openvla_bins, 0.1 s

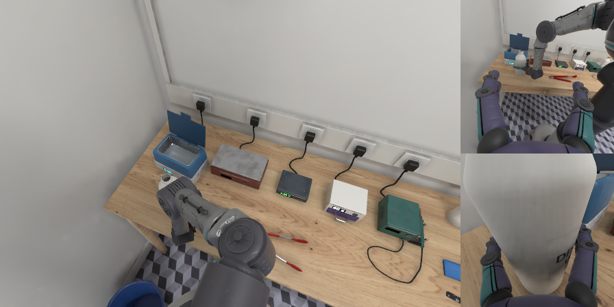R -210 143 884, -35 -65 68, 93 -29 21, 83, tips 0 -51 96, 8 50 97, -8 49 97. L -309 362 438, 42 -65 63, 91 29 -31, 83, tips 0 50 96, 8 -49 97, -8 -49 97. Camera 876, 0 -58 -81

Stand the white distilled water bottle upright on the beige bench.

130 131 125 128 128 128 255 128 128 128 128 128 128 128 128 128 128 128 128 128 128 128 255 128 128 128 128 128 128 128 128 128
